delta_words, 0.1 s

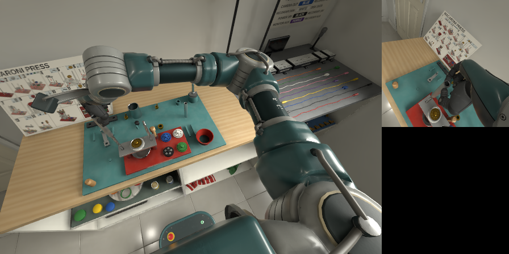R -271 351 263, -16 98 -12, -77 -5 64, 5, tips 17 33 106, 19 59 108, 6 45 63, -10 43 56, -22 42 51. Base. Camera 644, 0 83 56, 100 0 0

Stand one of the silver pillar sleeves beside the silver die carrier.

R right 1 down 22 tipaway 0 close 5t500506496i501492495m500500500r500499500l501500500
